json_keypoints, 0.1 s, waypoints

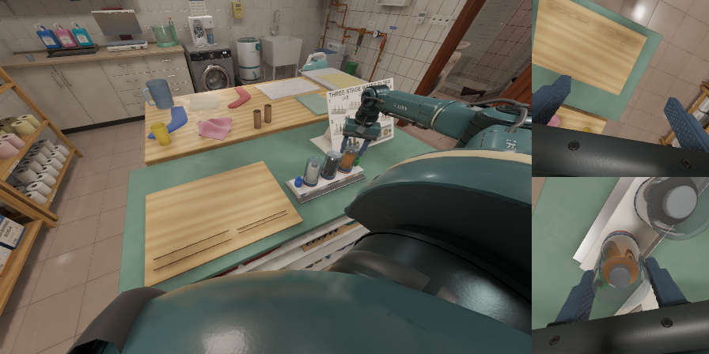R 370 -635 132, 0 1 -100, 78 62 1, 58. L 416 28 569, 0 0 -100, 0 100 0, 110. Base. Head -34 46. Camera 96 -46 564, 57 -39 -72, -57 -82 0
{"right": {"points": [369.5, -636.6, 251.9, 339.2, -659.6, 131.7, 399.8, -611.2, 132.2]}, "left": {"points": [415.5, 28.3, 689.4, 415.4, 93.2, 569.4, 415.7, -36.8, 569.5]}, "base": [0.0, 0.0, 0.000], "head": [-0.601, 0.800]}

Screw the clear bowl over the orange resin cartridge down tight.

{"right": {"points": [370.3, -635.9, 252.2, 338.7, -648.8, 132.0, 402.4, -620.6, 132.4]}, "left": {"points": [415.7, 28.7, 688.5, 415.7, 93.5, 568.4, 415.9, -36.5, 568.6]}, "base": [0.0, 0.4, 0.001], "head": [-0.598, 0.797]}
